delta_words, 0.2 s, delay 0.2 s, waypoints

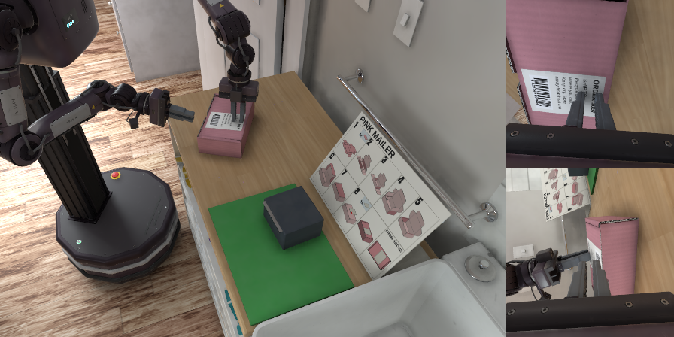R -191 791 935, 96 20 -18, -19 98 4, 8. L -45 804 943, -5 98 -17, 98 2 -19, 14. Base. Camera 885, 0 74 67, 100 0 0

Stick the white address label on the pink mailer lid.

R left 15 up 35 near 48 tipaway 2 tipleft 8 open 1 L left 50 up 7 away 10 tipleft 1 B500500500
